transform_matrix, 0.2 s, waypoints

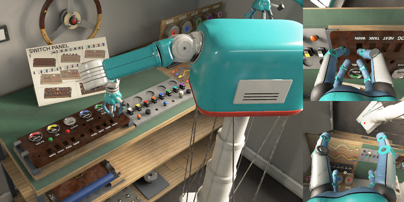R 387 -159 474, 0 0 -100, 0 100 0, 126, tips 0 -73 123, 72 0 123, 0 72 123, -72 0 123. L 187 521 108, -1 -1 -100, -98 17 1, 27, tips 0 20 123, 21 0 123, 0 -21 123, -20 0 123. Base. Camera -996 509 1111, 78 -11 -62, -9 -99 6
right matrix: -1.000 0.000 -0.002 0.387 0.000 1.000 -0.001 -0.159 0.002 -0.001 -1.000 0.474; gripper: 0.126; thumb: 0.000 -0.073 0.123; index: 0.072 0.000 0.123; middle: 0.000 0.072 0.123; ring: -0.072 0.000 0.123
left matrix: -0.173 -0.985 -0.008 0.187 -0.985 0.173 -0.014 0.521 0.016 0.006 -1.000 0.108; gripper: 0.027; thumb: 0.000 0.020 0.123; index: 0.021 0.000 0.123; middle: 0.000 -0.021 0.123; ring: -0.020 0.000 0.123
base: 0.000 0.000 0.000

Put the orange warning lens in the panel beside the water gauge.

right matrix: -1.000 0.000 -0.001 0.387 0.000 1.000 0.000 -0.160 0.001 0.000 -1.000 0.474
left matrix: -0.173 -0.985 -0.002 0.206 -0.985 0.173 -0.008 0.475 0.009 0.001 -1.000 0.108; middle: 0.000 -0.020 0.123; ring: -0.021 0.000 0.123
base: 0.000 0.000 0.001
